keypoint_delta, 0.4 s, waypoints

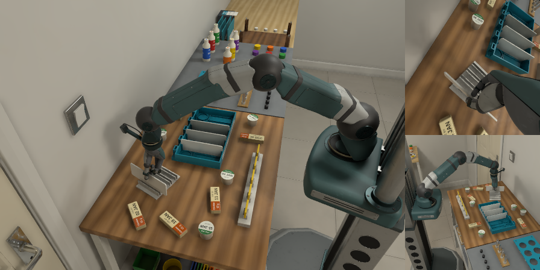R -196 790 698, -35 80 -49, 47 60 65, 0, tips 17 48 121, 18 61 109, 6 44 74. Base. Camera 866, -1 65 76, 100 1 0

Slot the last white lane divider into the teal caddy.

R513434524504500498503500499t502507497i500498500m500500500 B500500500
